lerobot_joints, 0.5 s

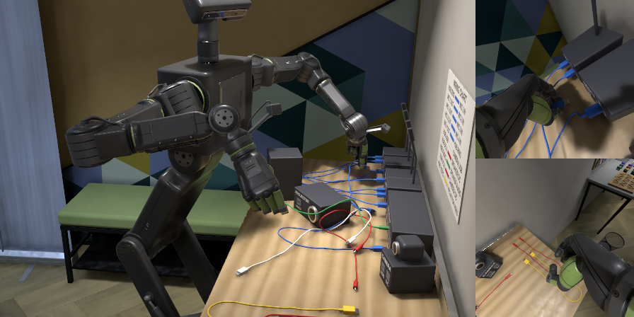R joints 119 95 -108 125 -109 72 -82, 424 -391 289, 28 46 -84, 60 -77 -22, 8, tips 18 31 106, 18 64 108, 6 44 74, -10 40 66, -21 39 60. L joints 81 77 -117 98 -131 80 -37, 359 562 46, 9 5 -99, 25 -97 -3, 9, tips 14 -30 124, 24 -54 125, 6 -54 124, -10 -43 56, -22 -42 51. Torso joints 467. Base. Camera 823 -1387 794, -43 84 -35, 89 45 0
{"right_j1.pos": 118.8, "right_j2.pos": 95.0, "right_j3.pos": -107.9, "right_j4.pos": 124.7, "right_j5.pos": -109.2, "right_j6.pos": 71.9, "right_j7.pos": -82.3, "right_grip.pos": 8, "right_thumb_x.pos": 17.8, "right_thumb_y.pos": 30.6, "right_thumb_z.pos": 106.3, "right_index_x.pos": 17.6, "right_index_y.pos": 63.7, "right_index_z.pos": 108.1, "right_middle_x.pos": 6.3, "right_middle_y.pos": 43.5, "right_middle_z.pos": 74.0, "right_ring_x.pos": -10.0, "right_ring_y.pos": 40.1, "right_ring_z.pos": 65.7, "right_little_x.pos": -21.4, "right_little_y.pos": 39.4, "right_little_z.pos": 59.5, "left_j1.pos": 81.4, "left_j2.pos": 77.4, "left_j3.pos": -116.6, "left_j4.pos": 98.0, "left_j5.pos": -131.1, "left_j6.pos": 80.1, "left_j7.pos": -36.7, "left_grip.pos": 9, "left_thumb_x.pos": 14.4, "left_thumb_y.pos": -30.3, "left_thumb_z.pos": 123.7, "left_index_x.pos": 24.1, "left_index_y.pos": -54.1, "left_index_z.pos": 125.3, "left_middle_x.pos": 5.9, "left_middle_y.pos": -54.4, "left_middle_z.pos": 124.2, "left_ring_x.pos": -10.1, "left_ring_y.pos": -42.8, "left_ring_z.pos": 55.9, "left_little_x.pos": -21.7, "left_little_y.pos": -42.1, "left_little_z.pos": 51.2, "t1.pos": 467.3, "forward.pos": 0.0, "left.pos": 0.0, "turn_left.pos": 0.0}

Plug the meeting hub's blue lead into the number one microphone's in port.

{"right_j1.pos": 119.3, "right_j2.pos": 94.9, "right_j3.pos": -107.4, "right_j4.pos": 124.6, "right_j5.pos": -108.6, "right_j6.pos": 72.7, "right_j7.pos": -82.6, "right_grip.pos": 8, "right_thumb_x.pos": 17.7, "right_thumb_y.pos": 30.8, "right_thumb_z.pos": 106.3, "right_index_x.pos": 17.5, "right_index_y.pos": 63.4, "right_index_z.pos": 108.1, "right_middle_x.pos": 6.2, "right_middle_y.pos": 43.7, "right_middle_z.pos": 74.3, "right_ring_x.pos": -10.2, "right_ring_y.pos": 39.8, "right_ring_z.pos": 65.9, "right_little_x.pos": -20.7, "right_little_y.pos": 39.5, "right_little_z.pos": 58.8, "left_j1.pos": 86.8, "left_j2.pos": 70.2, "left_j3.pos": -121.2, "left_j4.pos": 87.8, "left_j5.pos": -124.1, "left_j6.pos": 79.6, "left_j7.pos": -37.7, "left_grip.pos": 0, "left_thumb_x.pos": 23.9, "left_thumb_y.pos": -81.4, "left_thumb_z.pos": 91.7, "left_index_x.pos": 17.1, "left_index_y.pos": -26.7, "left_index_z.pos": 109.8, "left_middle_x.pos": 4.3, "left_middle_y.pos": -31.0, "left_middle_z.pos": 108.6, "left_ring_x.pos": -10.5, "left_ring_y.pos": -42.2, "left_ring_z.pos": 56.3, "left_little_x.pos": -21.3, "left_little_y.pos": -42.1, "left_little_z.pos": 51.2, "t1.pos": 462.4, "forward.pos": 0.0, "left.pos": 0.0, "turn_left.pos": 0.0}
